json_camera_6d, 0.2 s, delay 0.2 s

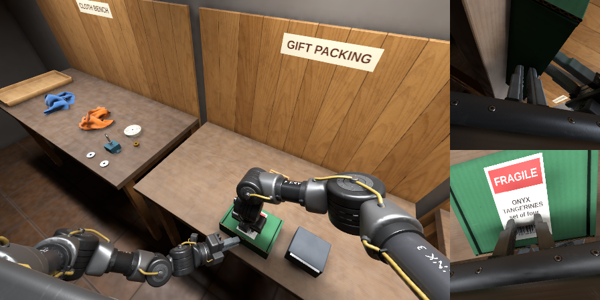R 90 287 764, 9 59 80, 84 39 -38, 29. L 39 342 756, 86 -5 51, 21 -88 -43, 8. Base. Head 15 45. Camera 820, 0 -71 -71
{"right": {"position": [0.090, 0.287, 0.764], "rotation": [0.534, -0.708, 0.461, 0.841, 0.386, -0.380], "gripper": 0.029}, "left": {"position": [0.039, 0.342, 0.756], "rotation": [-0.475, -0.477, 0.740, 0.206, -0.877, -0.434], "gripper": 0.008}, "base": [0.000, 0.000, 0.000], "head": [0.260, 0.786]}

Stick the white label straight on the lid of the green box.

{"right": {"position": [0.074, 0.306, 0.748], "rotation": [0.536, -0.705, 0.465, 0.840, 0.387, -0.381], "gripper": 0.029}, "left": {"position": [0.040, 0.341, 0.756], "rotation": [-0.475, -0.477, 0.739, 0.206, -0.877, -0.433], "gripper": 0.009}, "base": [0.000, 0.000, 0.000], "head": [0.260, 0.788]}
